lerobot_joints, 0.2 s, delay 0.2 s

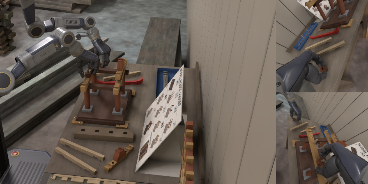R joints 43 38 -80 104 38 -70 3, 451 -42 202, 0 0 -100, 70 71 0, 37, tips 15 21 125, 24 73 125, 6 73 125, -10 40 62, -22 40 55. L joints 75 20 -44 66 51 -71 -80, 424 395 22, 0 0 -100, -82 57 0, 17, tips 16 -32 123, 23 -64 125, 6 -65 125, -10 -40 61, -21 -40 55. Torso joints 704. Base. Camera 811 -1498 1026, -8 85 -52, 99 11 3
{"right_j1.pos": 43.4, "right_j2.pos": 38.3, "right_j3.pos": -80.1, "right_j4.pos": 104.1, "right_j5.pos": 38.0, "right_j6.pos": -70.3, "right_j7.pos": 2.6, "right_grip.pos": 39, "right_thumb_x.pos": 14.7, "right_thumb_y.pos": 21.0, "right_thumb_z.pos": 124.5, "right_index_x.pos": 24.0, "right_index_y.pos": 72.8, "right_index_z.pos": 125.3, "right_middle_x.pos": 6.1, "right_middle_y.pos": 73.1, "right_middle_z.pos": 125.2, "right_ring_x.pos": -10.0, "right_ring_y.pos": 40.3, "right_ring_z.pos": 61.5, "right_little_x.pos": -21.7, "right_little_y.pos": 39.6, "right_little_z.pos": 54.8, "left_j1.pos": 75.1, "left_j2.pos": 20.2, "left_j3.pos": -43.6, "left_j4.pos": 65.7, "left_j5.pos": 51.0, "left_j6.pos": -70.5, "left_j7.pos": -79.7, "left_grip.pos": 18, "left_thumb_x.pos": 15.6, "left_thumb_y.pos": -32.0, "left_thumb_z.pos": 123.1, "left_index_x.pos": 23.4, "left_index_y.pos": -63.8, "left_index_z.pos": 124.6, "left_middle_x.pos": 6.2, "left_middle_y.pos": -65.0, "left_middle_z.pos": 124.8, "left_ring_x.pos": -10.0, "left_ring_y.pos": -40.1, "left_ring_z.pos": 61.4, "left_little_x.pos": -20.7, "left_little_y.pos": -39.7, "left_little_z.pos": 55.2, "t1.pos": 703.7, "forward.pos": 0.0, "left.pos": 0.0, "turn_left.pos": 0.0}

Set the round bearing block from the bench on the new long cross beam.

{"right_j1.pos": 41.1, "right_j2.pos": 41.4, "right_j3.pos": -76.7, "right_j4.pos": 106.5, "right_j5.pos": 40.3, "right_j6.pos": -74.2, "right_j7.pos": 5.1, "right_grip.pos": 39, "right_thumb_x.pos": 14.8, "right_thumb_y.pos": 20.5, "right_thumb_z.pos": 124.5, "right_index_x.pos": 23.9, "right_index_y.pos": 73.1, "right_index_z.pos": 125.3, "right_middle_x.pos": 6.0, "right_middle_y.pos": 73.3, "right_middle_z.pos": 125.2, "right_ring_x.pos": -9.9, "right_ring_y.pos": 40.9, "right_ring_z.pos": 65.2, "right_little_x.pos": -21.6, "right_little_y.pos": 39.5, "right_little_z.pos": 59.5, "left_j1.pos": 77.5, "left_j2.pos": 20.6, "left_j3.pos": -45.7, "left_j4.pos": 71.4, "left_j5.pos": 50.5, "left_j6.pos": -74.4, "left_j7.pos": -75.8, "left_grip.pos": 3, "left_thumb_x.pos": 16.6, "left_thumb_y.pos": -44.0, "left_thumb_z.pos": 120.1, "left_index_x.pos": 22.5, "left_index_y.pos": -57.7, "left_index_z.pos": 122.9, "left_middle_x.pos": 5.9, "left_middle_y.pos": -57.4, "left_middle_z.pos": 122.1, "left_ring_x.pos": -9.9, "left_ring_y.pos": -40.6, "left_ring_z.pos": 58.0, "left_little_x.pos": -20.7, "left_little_y.pos": -39.6, "left_little_z.pos": 53.2, "t1.pos": 703.5, "forward.pos": 0.1, "left.pos": 0.0, "turn_left.pos": 0.0}
